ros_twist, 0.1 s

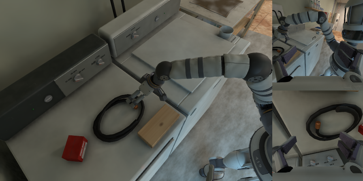R 568 -284 1012, 43 -11 -89, 65 72 23, 120. L 321 78 1217, -33 -93 -16, -94 31 14, 120. Camera 552 135 1692, 3 -55 -83, -100 2 -6

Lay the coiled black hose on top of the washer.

right_twist: {linear: {x: 0.015, y: -0.009, z: -0.046}, angular: {x: 0.08, y: 0.30, z: 0.01}}
right_gripper: {position: 0.120}
left_twist: {linear: {x: 0.000, y: 0.000, z: 0.000}, angular: {x: 0.00, y: 0.00, z: 0.00}}
left_gripper: {position: 0.120}
